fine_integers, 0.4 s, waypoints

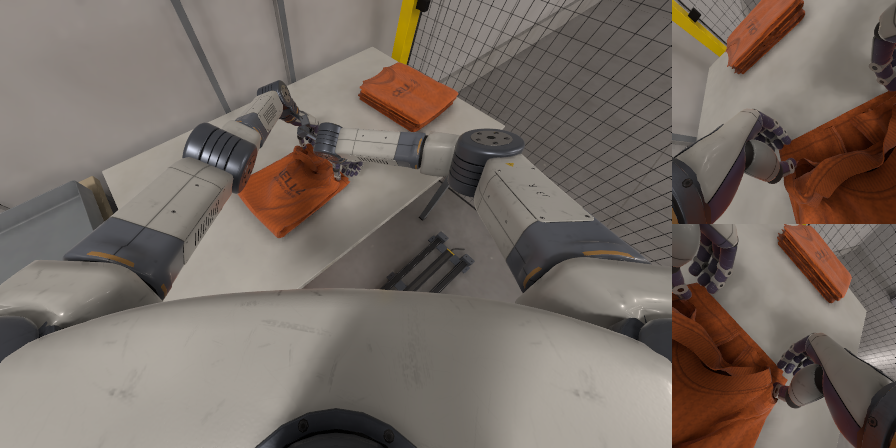R 607 -19 865, -10 7 -99, 81 -57 -12, 22, tips 15 28 124, 21 65 125, 4 66 125, -13 66 122, -27 68 110. L 745 102 866, -9 8 -99, -72 69 12, 22, tips 15 -28 124, 21 -66 125, 4 -66 125, -13 -66 122, -28 -68 109. Base. Head 0 63. Camera 113 0 1462, 45 0 -89, 0 -100 0
60712,-1909,86475,-26952,-13987,815,2221,1463,2833,12403,2091,6540,12530,392,6569,12514,-1264,6591,12156,-2718,6758,10962,74540,10213,86615,12151,-28409,-1727,2237,1507,-2840,12430,2122,-6567,12545,411,-6587,12528,-1268,-6594,12175,-2756,-6813,10927,0,0,0,13,11005

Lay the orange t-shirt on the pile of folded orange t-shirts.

60724,-1896,86463,-26952,-13987,818,2205,1460,2842,12403,2095,6587,12539,389,6561,12516,-1277,6571,12180,-2715,6777,10964,74553,10207,86612,12151,-28408,-1723,2261,1502,-2849,12430,2149,-6643,12550,410,-6637,12561,-1264,-6555,12225,-2705,-6824,10958,501,-688,1,-3,10980
